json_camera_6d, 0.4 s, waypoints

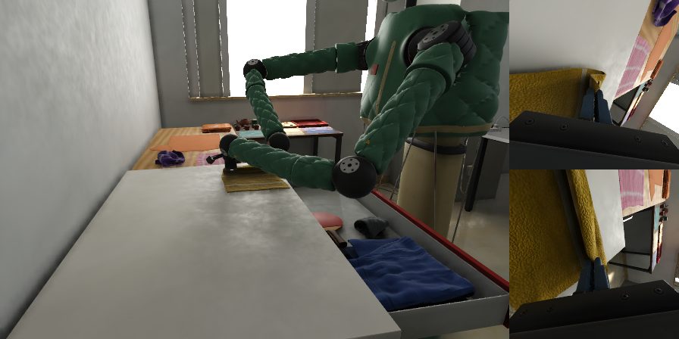R 73 -15 1377, -10 41 91, -12 -91 40, 4. L -111 -5 1354, -10 42 90, -12 -91 41, 4. Base. Camera 1285, -2 -95 -32
{"right": {"position": [0.073, -0.015, 1.377], "rotation": [-0.988, 0.068, -0.141, -0.119, -0.910, 0.398], "gripper": 0.004}, "left": {"position": [-0.111, -0.005, 1.354], "rotation": [-0.988, 0.064, -0.140, -0.117, -0.906, 0.408], "gripper": 0.004}, "base": [0.000, 0.000, 0.000]}

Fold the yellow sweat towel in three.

{"right": {"position": [0.077, 0.004, 1.364], "rotation": [-0.988, 0.069, -0.141, -0.116, -0.926, 0.359], "gripper": 0.002}, "left": {"position": [-0.109, 0.014, 1.341], "rotation": [-0.988, 0.062, -0.139, -0.110, -0.925, 0.364], "gripper": 0.000}, "base": [0.000, -0.001, 0.000]}
